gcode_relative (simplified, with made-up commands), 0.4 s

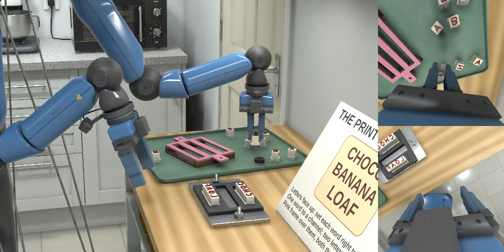R 404 -158 149, 34 6 -94, 17 -99 0, 94. L 551 370 77, 0 1 -100, 99 12 0, 19. Base. Camera 866 -1338 661, -28 91 -31, 96 29 0

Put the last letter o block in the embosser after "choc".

T2 G91 G1 X2.0 Y-118.9 Z-0.2 A-0.3 B-0.1 C10.6 S0.0
